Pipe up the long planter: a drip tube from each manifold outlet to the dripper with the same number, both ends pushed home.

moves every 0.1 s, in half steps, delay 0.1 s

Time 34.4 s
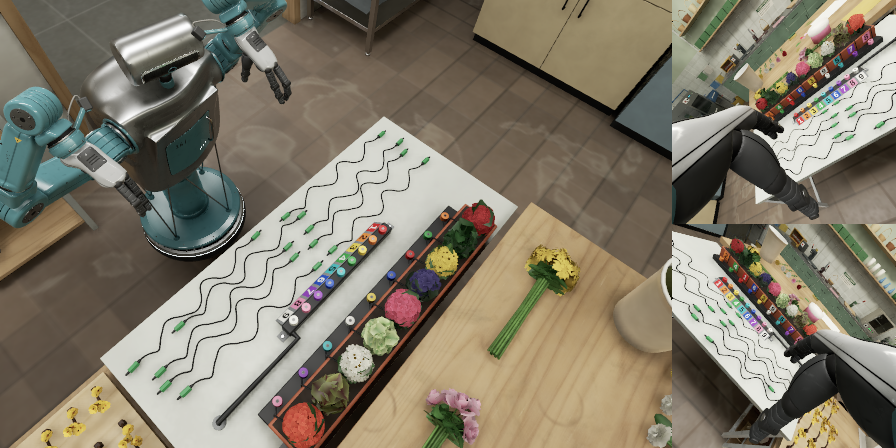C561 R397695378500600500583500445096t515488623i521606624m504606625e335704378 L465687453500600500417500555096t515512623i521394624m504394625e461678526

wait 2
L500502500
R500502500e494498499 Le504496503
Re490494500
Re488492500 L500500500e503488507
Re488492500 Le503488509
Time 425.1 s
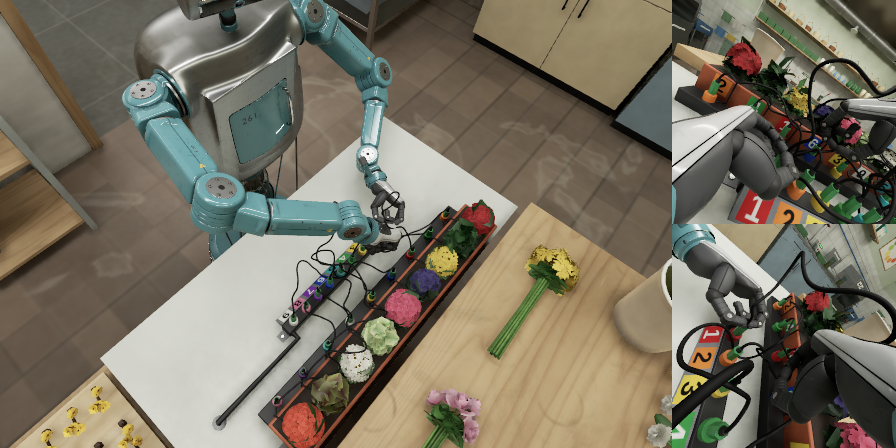C561 R542749373504599487595500530000t518538607i519550608m506545563e451677362 L546756396471521407405502530000t520462605i519447608m506457570e542730517

hold
Lt502477484m500500497
hold
L498534510m500500497
L499522506
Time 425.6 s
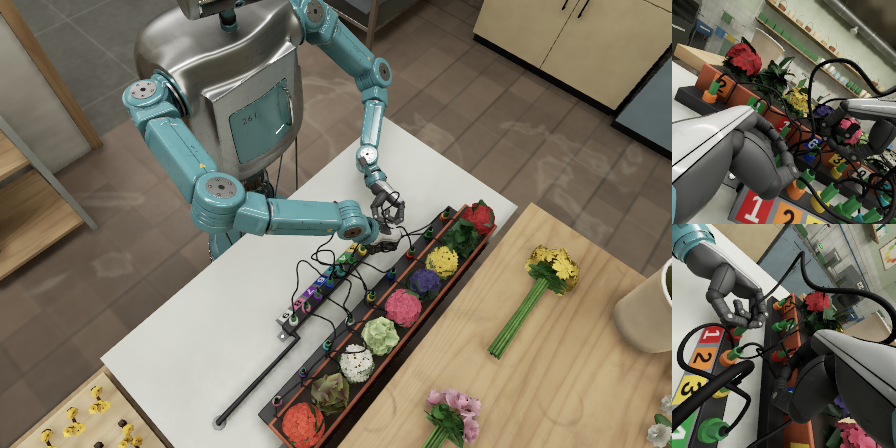C561 R542749374504599487595500530000t518538607i519550608m506545563e451677362 L546756396471521407405502530000t520461605i519447608m506457566e542731517

L499510504
L498500500m500499498
L498494500
L500492500
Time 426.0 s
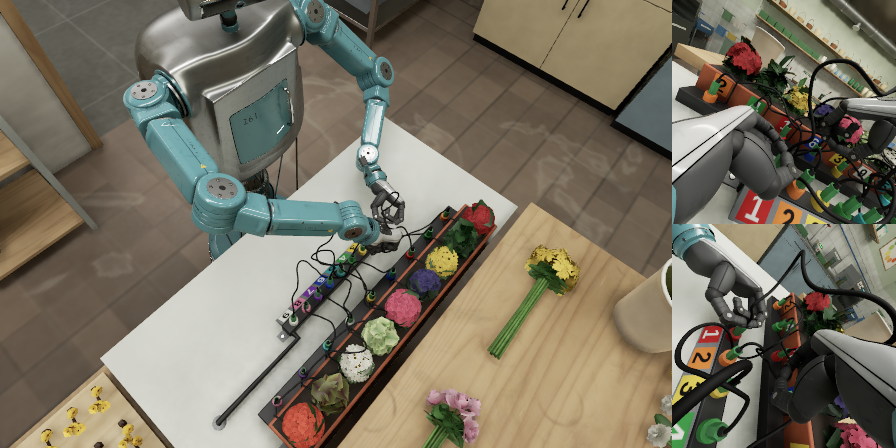C561 R543749373504599487595500530000t518538607i519550608m506545563e451677362 L546756396471523407404501530000t519461605i519447608m506456564e543729517

hold
Lt503476483i506524480m500499500
R500500500
hold
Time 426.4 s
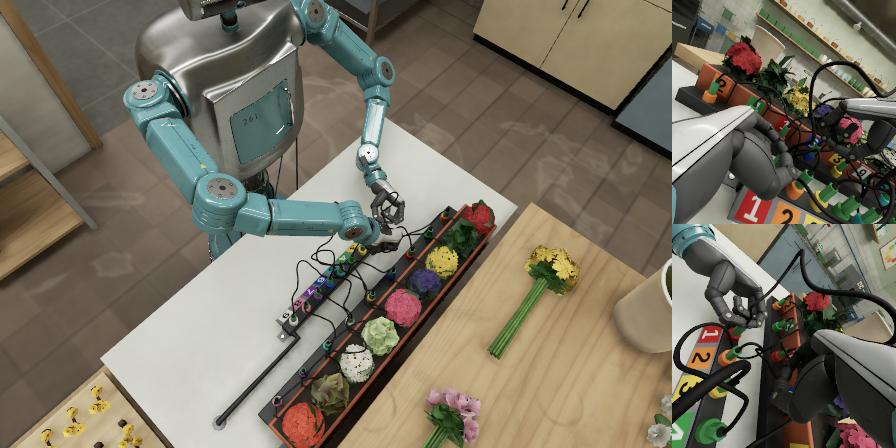C561 R543749373504599487595500530000t518538607i519550608m506545563e451676362 L546755396471523407405500530000t518461606i519448608m506455562e543729517

hold
R500502502 L500496500
R505506505 L500494500t503479486i505520483m500501501
R511510510 L500492500t501493494i502506493m500499504
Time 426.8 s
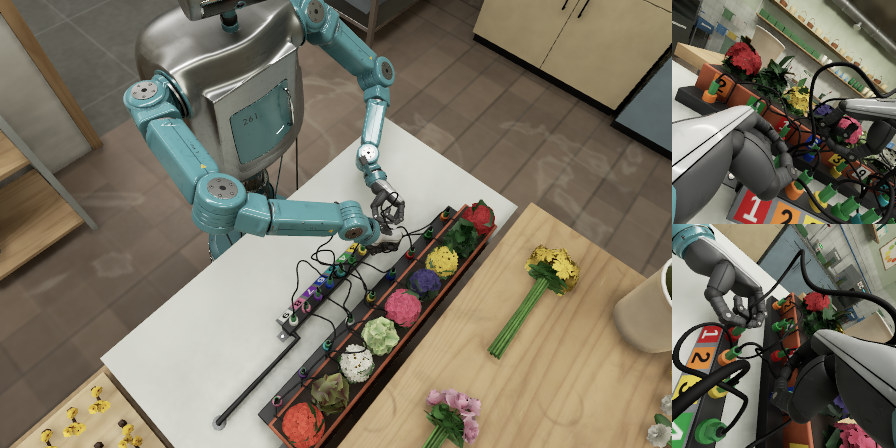C561 R543749373504599487595500530000t518538607i519550608m506545563e451677362 L546755396471523407405500530000t518461606i519448608m506455562e543729517

R514512514500498500500 Lt500507501i499489499m500501509
R516514515 L501498504t501514501i498482501m500501509
R514514514 L506492515t501514501i496480501m500501508
R514514514 L508492528t500510501i497490500
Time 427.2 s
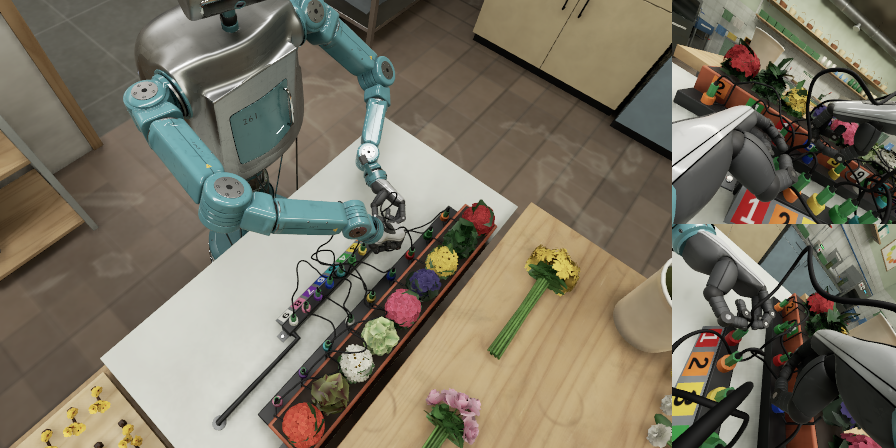C561 R546751376504599487595500531000t518538607i519550608m506545563e454679364 L546753396471522407404500530003t517466606i519440607m507456570e543729517

R516514513498498500500 L509484536t500503500i499498500m500500502
R516514513 L510480542
R514514512500498500500 L509476558
R514512512 L507472572
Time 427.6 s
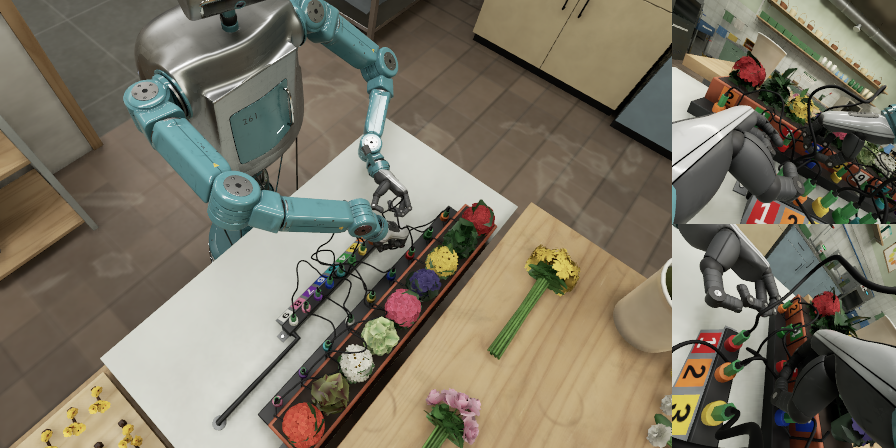C561 R549754379504599487595500532000t518538607i519550608m506545563e458682367 L548750403471523407404500530016t517475606i517431607m506456574e546725524

R514514514 L503470585
R516514515500498500500 L498470589498498502500
R516512513 L497476572
R512512512 L498484550
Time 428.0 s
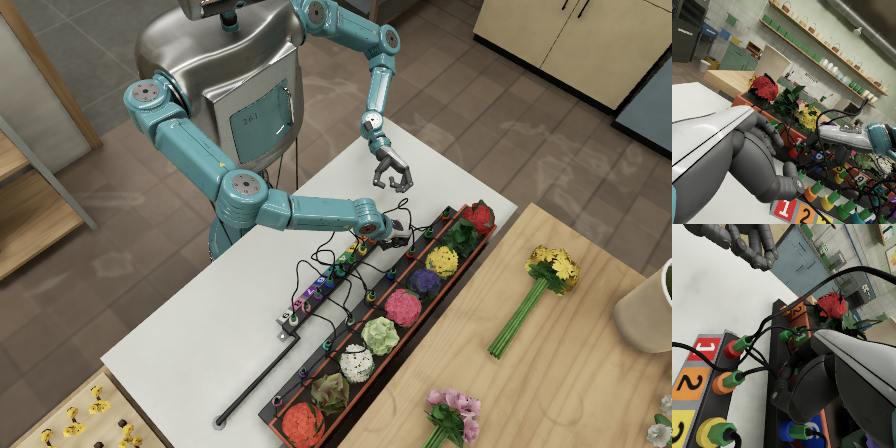C561 R552757381504599487594501533000t518538607i519550608m506545563e461685371 L549744420472523407404500529016t518475606i517431607m506456574e547716541

R509508507 L500490526
hold
hold
hold
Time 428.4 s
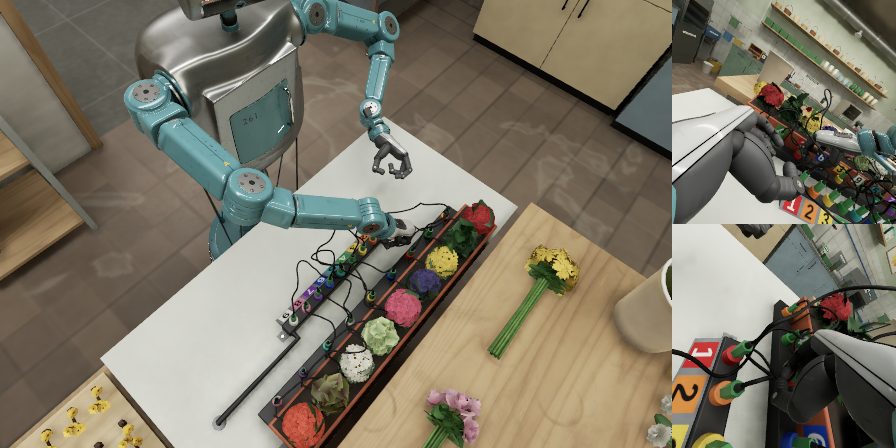C561 R554759383504599487594500533000t518538607i519550608m506545563e463687373 L549741427472522407404500529016t518475606i517431607m506456574e546712547

hold
hold
hold
L496488512
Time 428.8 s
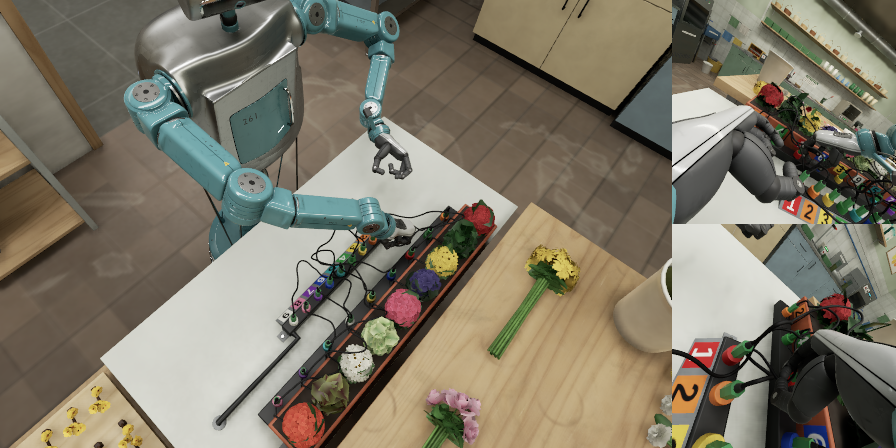C561 R554759383504599487594500533000t518538607i519550608m506545563e463687373 L549741427472522407404500529016t518475606i517431607m506456574e546712547

Rt502513491i503489491m500500502 L490474523498498500500
Rt500499497i500505497m500499505 L487460534498496500500
Rt499487499i498519499m500500507 L484452540498496500500
Rt499483501i498522500m500499509 L484456538
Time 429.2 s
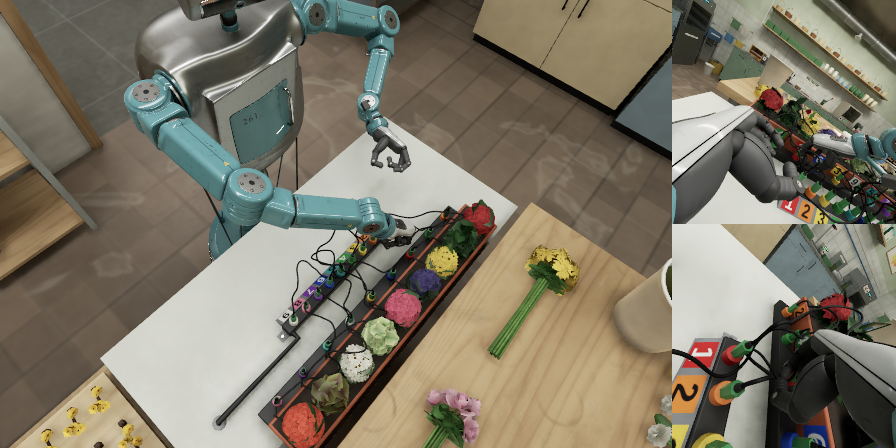C561 R554759383504599487594500533000t518539607i519551608m506545565e463687373 L547736432473521406404500527016t518475606i517431607m506456574e546708551

Rt499484501i498518501 L488466528498498502500
Ri499507500m500499505 L494482515
R500498500
R498484502m500500501
